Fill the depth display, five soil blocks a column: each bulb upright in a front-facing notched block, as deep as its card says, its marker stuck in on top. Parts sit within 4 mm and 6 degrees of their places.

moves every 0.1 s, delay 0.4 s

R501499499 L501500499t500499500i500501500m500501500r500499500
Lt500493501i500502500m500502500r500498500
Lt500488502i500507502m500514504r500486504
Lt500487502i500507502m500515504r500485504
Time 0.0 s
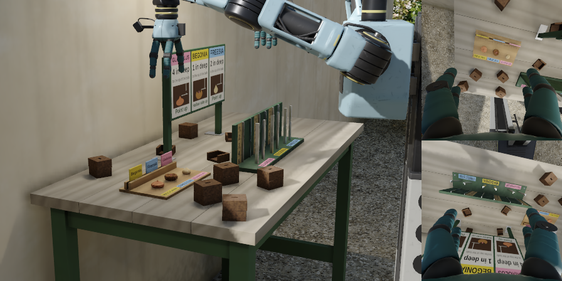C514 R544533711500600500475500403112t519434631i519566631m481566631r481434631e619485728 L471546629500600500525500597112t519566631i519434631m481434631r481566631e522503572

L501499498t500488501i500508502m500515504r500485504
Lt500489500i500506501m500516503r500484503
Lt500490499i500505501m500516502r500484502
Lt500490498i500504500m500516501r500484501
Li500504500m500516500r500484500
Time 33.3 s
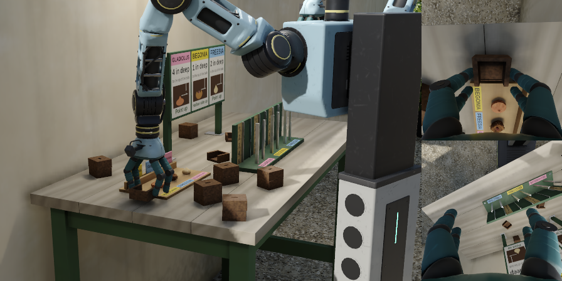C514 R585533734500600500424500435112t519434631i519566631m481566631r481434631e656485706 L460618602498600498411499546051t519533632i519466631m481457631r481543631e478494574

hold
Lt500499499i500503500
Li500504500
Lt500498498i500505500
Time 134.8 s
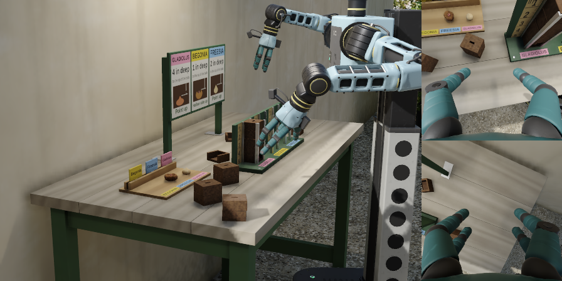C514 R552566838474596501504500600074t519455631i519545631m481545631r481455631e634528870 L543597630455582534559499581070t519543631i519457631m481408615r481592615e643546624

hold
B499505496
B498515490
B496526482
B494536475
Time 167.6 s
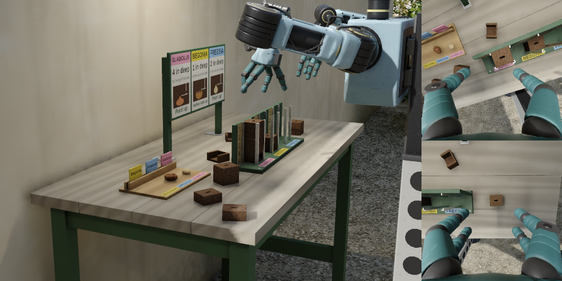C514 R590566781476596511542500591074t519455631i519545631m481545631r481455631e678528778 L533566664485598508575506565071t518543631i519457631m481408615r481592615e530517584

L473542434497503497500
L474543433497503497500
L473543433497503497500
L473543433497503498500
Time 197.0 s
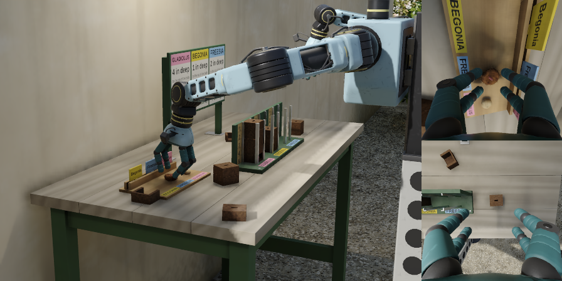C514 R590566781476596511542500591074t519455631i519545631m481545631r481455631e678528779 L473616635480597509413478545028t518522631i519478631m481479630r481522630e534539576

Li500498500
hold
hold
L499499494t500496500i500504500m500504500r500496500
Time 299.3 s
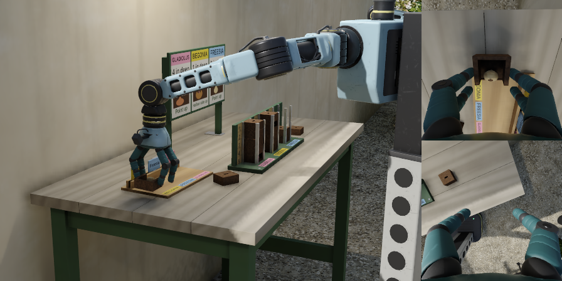C514 R644566799483597519573500568069t519457631i519543631m481592615r481408615e724528764 L462612608496600497411498545052t519534631i519466632m481457631r481542631e536534593

hold
Li500502498m500514500r500487500
Li500501498m500509502r500492502
Li500500498m500509502r500492502
Li500504498m500508501r500493501
Li500509499m500510501r500491501
Li500514498m500510500r500490500
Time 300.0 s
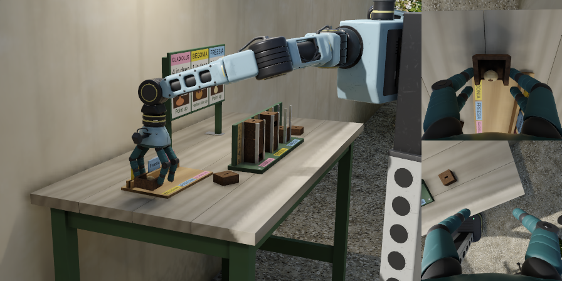C514 R644566799483597519573500568069t519457631i519543631m481592615r481408615e724528764 L462612608496600497411498545052t519533631i519465632m481459631r481540631e536534593

Li500513499m500510500r500490500
Lm500510499r500490499
hold
hold
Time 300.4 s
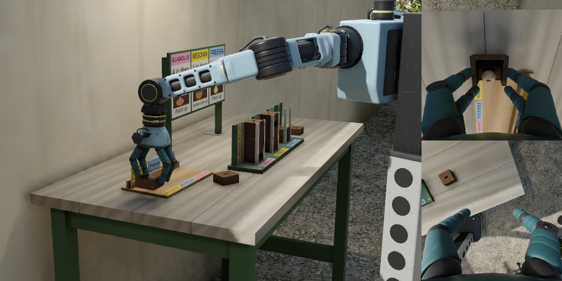C514 R644566799483597519573500568069t519457631i519543631m481592615r481408615e724528764 L462612608496600497411498545053t519531631i519462630m481471633r481530633e536534593

hold
L501500500497500501500
L501501500493499503500
L502501501490499504500
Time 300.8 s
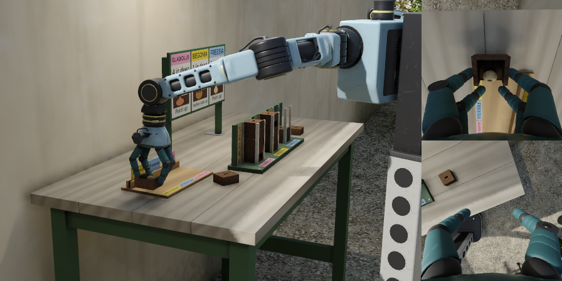C514 R644566799483597519573500568069t519457631i519543631m481592615r481408615e724528764 L462612608496600497411498545052t519532631i519465630m481482633r481519633e536534593

L502501501488500505500
L502501501487500505500
L501502501487500506500
L501502501487500506500
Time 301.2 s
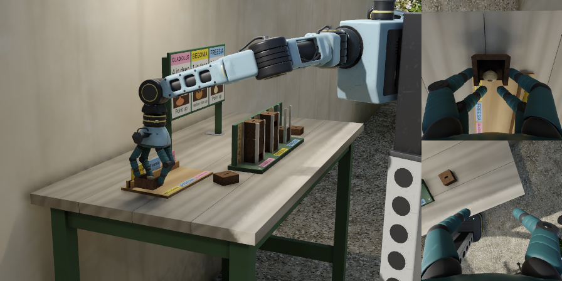C514 R644566799483597519573500568069t519457631i519543631m481592615r481408615e724528764 L462612608495600493411498545052t519532631i519465630m481484632r481517632e536534593

L501502501487500505500
L501502501487500505500
L502503502487500505500
L502502501488500505500
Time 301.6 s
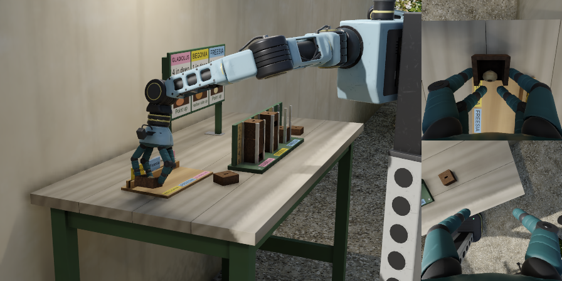C514 R644566799483597519573500568069t519457631i519543631m481592615r481408615e724528764 L462613608488596477411499545052t519532631i519465630m481484632r481517632e535533593

L502502501490499504500
L501501500492500503500
L501500500495500502500
L501499499496500502500
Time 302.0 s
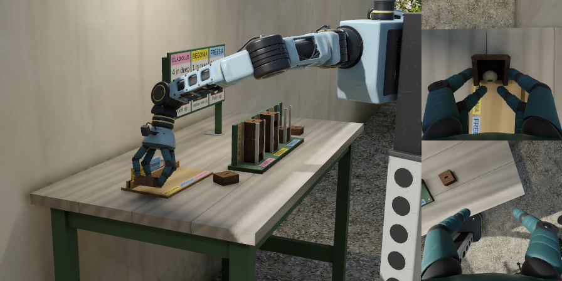C514 R644566799483597519573500568069t519457631i519543631m481592615r481408615e724528764 L462614608482591462411501545052t519532631i519465630m481484632r481517632e534533595

L501499499496500502500
L501500499496500502500
L501500500496500502500
L501500500496500502500
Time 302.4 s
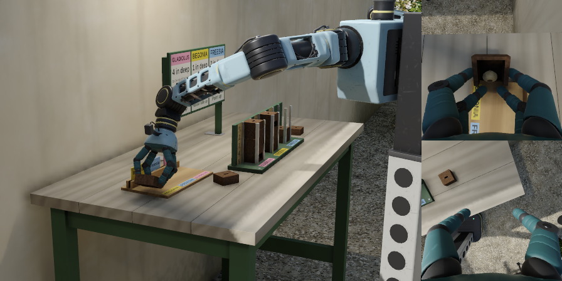C514 R644566799483597519573500568069t519457631i519543631m481592615r481408615e724528764 L462614608479586454410501544052t519532631i519465630m481484632r481517632e532534596

L501499500496500502500
L501499500496500502500
L501499499496500502500
L501500499495500502500
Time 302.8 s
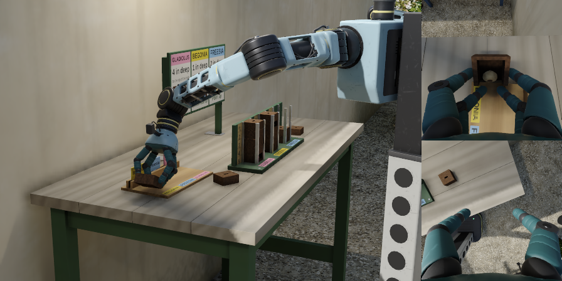C514 R644566799483597519573500568069t519457631i519543631m481592615r481408615e724528764 L462614607477584451410501544052t519532631i519465630m481484632r481517632e532534596

L501500499495500502500
L501500499495500502500
L501500500496500502500
L501500500497500502500
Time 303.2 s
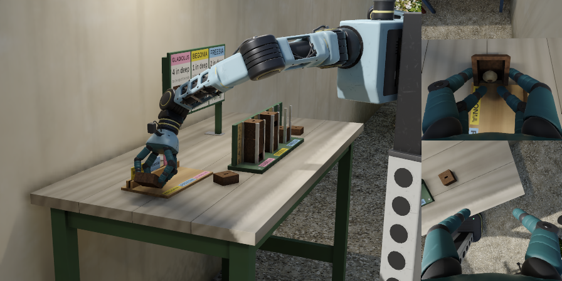C514 R644566799483597519573500568069t519457631i519543631m481592615r481408615e724528764 L462614607475580446410501544052t519532631i519465630m481484632r481517632e531534597

L501500499497500502500
L501499499
hold
hold
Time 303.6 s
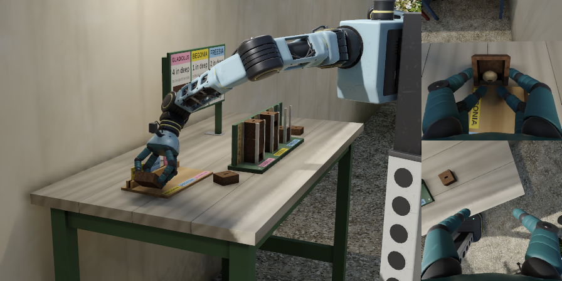C514 R644566799483597519573500568069t519457631i519543631m481592615r481408615e724528764 L462614607473577442410502544052t519532631i519465630m481484632r481517632e530535598

hold
Li500505501m500508499r500491499
Li500507502
hold
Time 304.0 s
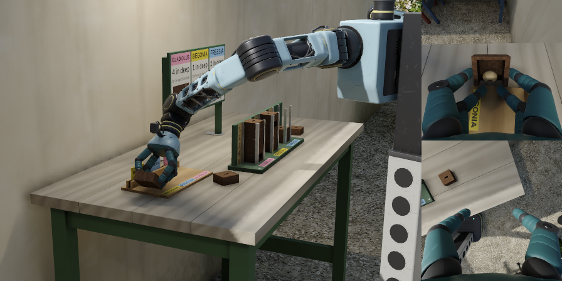C514 R644566799483597519573500568069t519457631i519543631m481592615r481408615e724528764 L462614607472575440410501544052t519532631i519465630m481484632r481517632e530535599

Li500510500
Li500513499
hold
hold
hold
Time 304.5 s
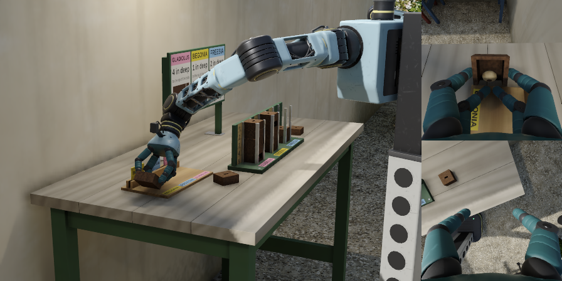C514 R644566799483597519573500568069t519457631i519543631m481592615r481408615e724528764 L462614607472575440410501544052t519532631i519464633m481492631r481508631e530535599

hold
L501500500499500501500
L501500500498500501500
L501500500497500501500
L501500500496500502500
L501500500496500502500
L501500500496500502500
L501500499496500502500
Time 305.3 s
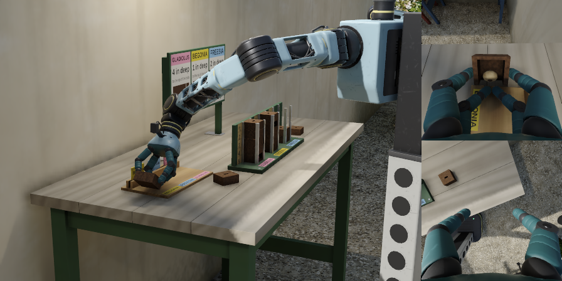C514 R644566799483597519573500568069t519457631i519543631m481592615r481408615e724528764 L462614607471574439410501544052t519533631i519465633m481492631r481508631e529535599

L501500499496499502500
L501501500496500502500
L501500500496500502500
L501500500496500502500
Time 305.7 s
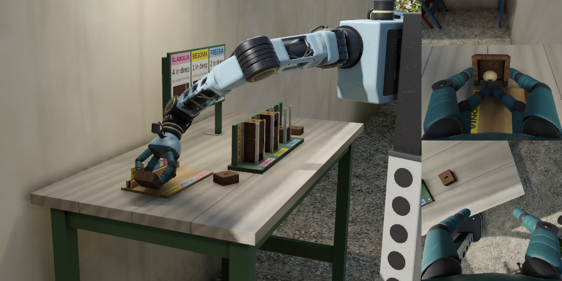C514 R644566799483597519573500568069t519457631i519543631m481592615r481408615e724528764 L462615607470571436410502544052t519533631i519465633m481492631r481508631e528535600

L501500500497500502500
hold
L501500499499500501500
hold
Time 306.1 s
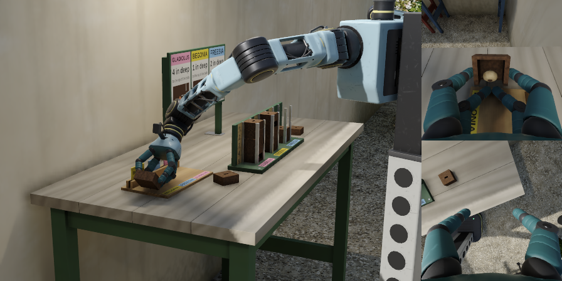C514 R644566799483597518573500568069t519457631i519543631m481592615r481408615e724528764 L462615607468566432410502544052t519533631i519465633m481492631r481508631e527536602

hold
hold
L501499501499500500500
L501499502498500501500
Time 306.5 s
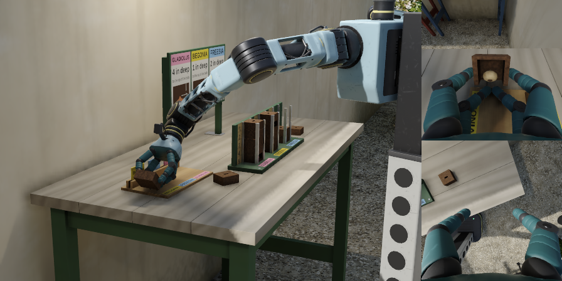C514 R644566799483597519573500568069t519457631i519543631m481592615r481408615e724528764 L462615607467564431410501544052t519533631i519465633m481492631r481508631e527536603

L502500503497500501500
L503500503496500502500
L503500504496499502500
L503500504496499502500
L502500504495500502500
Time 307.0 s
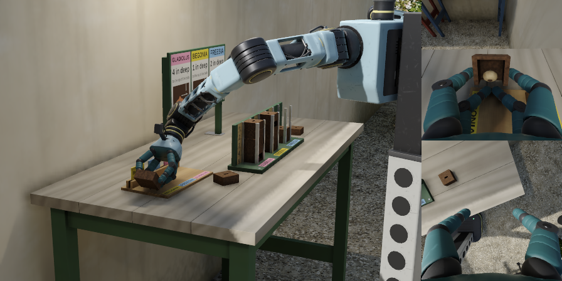C514 R644566799483597519573500568069t519457631i519543631m481592615r481408615e724528764 L462615607467563430410502544052t519533631i519465633m481492631r481508631e526537603

L502500504495500502500
L503500505495500502500
L503500504496500502500
L503500504496500502500
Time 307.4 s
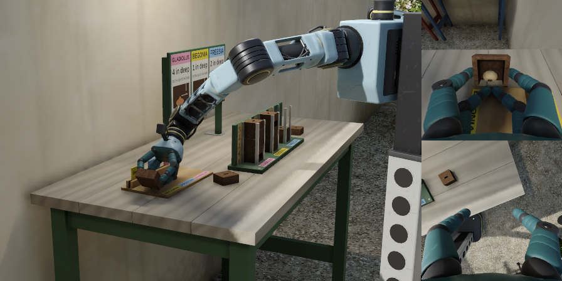C514 R644566799483597519573500568069t519457631i519543631m481592615r481408615e724528764 L463615609466559427410502543052t519533631i519465633m481492631r481508631e525538605

L503500504496500502500
L502500504496500502500
L502500503
L502500502498500501500
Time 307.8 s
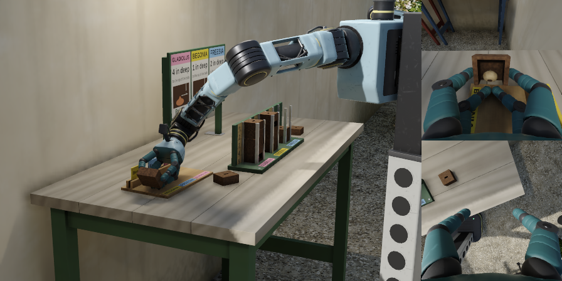C514 R644566799483597519573500568069t519457631i519543631m481592615r481408615e724528764 L463615610465554423410502543052t519533631i519465633m481492631r481508631e523539607

hold
L501500499
hold
hold
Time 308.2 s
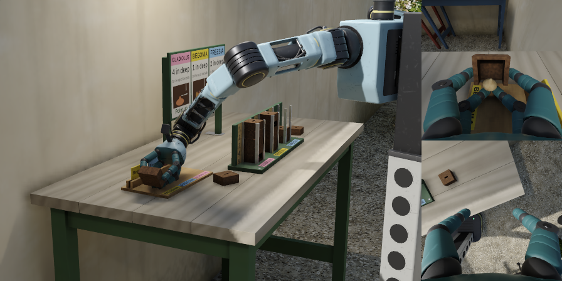C514 R644566799483597519573500568069t519457631i519543631m481592615r481408615e724528764 L464615612464549421410502543052t519533631i519465633m481492631r481508631e522540610

hold
hold
L501501500
L501502500
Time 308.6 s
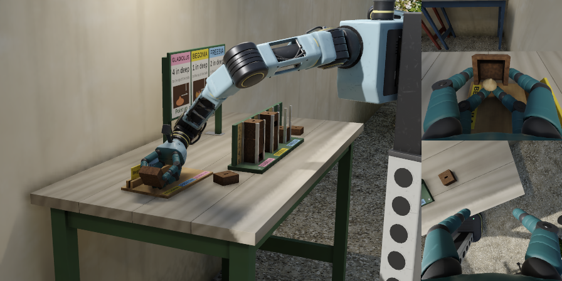C514 R644566799483597519573500568069t519457631i519543631m481592615r481408615e724528764 L464616612463549421410502543052t519533631i519465633m481492631r481508631e522540610

hold
hold
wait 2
Li500502498m500494499r500506499
Li500500498
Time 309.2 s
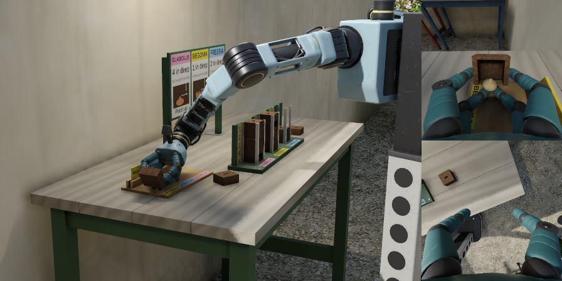C514 R644566799483597518573500568069t519457631i519543631m481592615r481408615e724528764 L464616612463549421410502543052t519533631i519465633m481492631r481508631e522540610

Li500499498m500494499r500506499
Li500503498m500492500r500508500
Li500508499m500491501r500509501
L501500499i500510499m500490501r500510501
Lm500490500r500510500
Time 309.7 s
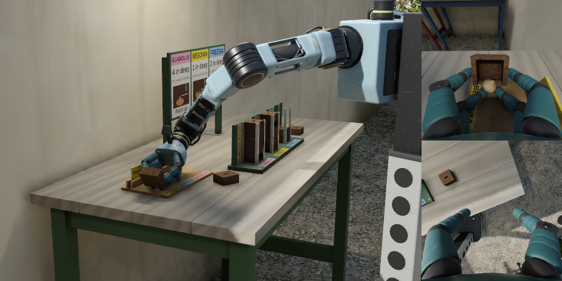C514 R644566799483597519573500568069t519457631i519543631m481592615r481408615e724528764 L464616612463549421410502543053t519530631i519461631m481487630r481513630e522540610

hold
hold
hold
hold
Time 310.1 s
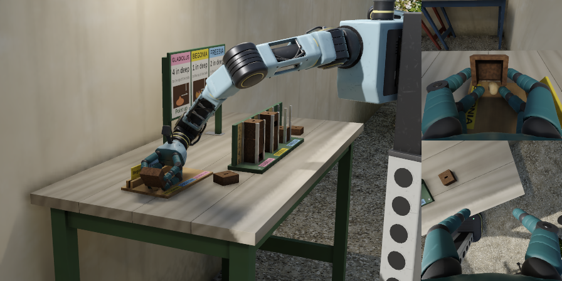C514 R644566799483597519573500568069t519457631i519543631m481592615r481408615e724528764 L464616612463549421410502543052t519531631i519462631m481476631r481524631e522540610

L500496499
L499493499
L498490498502500499500
L498488497506500498500
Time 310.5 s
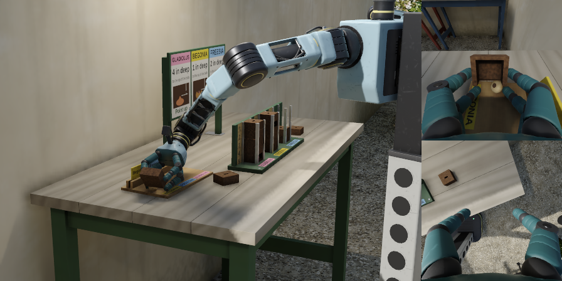C514 R644566799483597519573500568069t519457631i519543631m481592615r481408615e724528764 L464616612463549421410502543052t519531631i519463631m481472631r481528631e522540610

L498488495512501495500
L497488493517501493500
L497490491520501492500
L497491491522501491500
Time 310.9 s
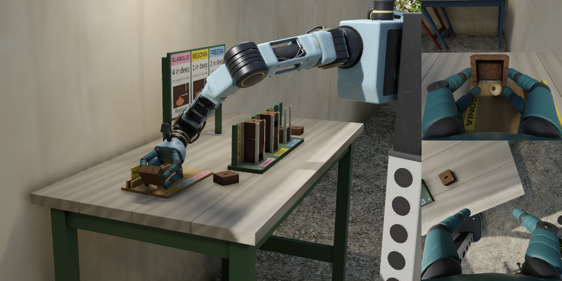C514 R644566799483597518573500568069t519457631i519543631m481592615r481408615e724528764 L463614611464550421410502543052t519531631i519463631m481472631r481528631e522540609

L497493491522501491500
L497495490522501490500
L496497490522501490500
L496498489522501490500
